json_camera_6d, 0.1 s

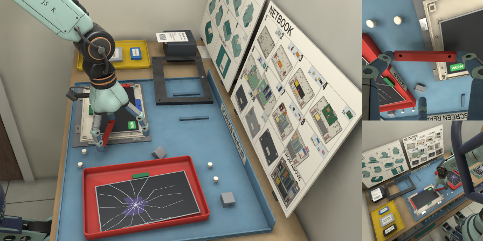R -166 28 886, 8 78 62, 58 -55 60, 121, tips 0 -62 151, 58 37 148, -65 37 147. Base. Camera 662, 6 -77 -64
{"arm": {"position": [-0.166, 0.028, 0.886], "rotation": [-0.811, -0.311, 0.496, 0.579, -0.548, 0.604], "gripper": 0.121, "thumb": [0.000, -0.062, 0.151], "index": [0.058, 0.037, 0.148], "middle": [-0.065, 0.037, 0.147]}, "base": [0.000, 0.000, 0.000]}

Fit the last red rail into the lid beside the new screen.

{"arm": {"position": [-0.168, 0.020, 0.896], "rotation": [-0.961, -0.117, 0.250, 0.263, -0.657, 0.706], "gripper": 0.107, "thumb": [0.000, -0.054, 0.152], "index": [0.052, 0.030, 0.150], "middle": [-0.065, 0.037, 0.147]}, "base": [0.000, 0.000, 0.000]}
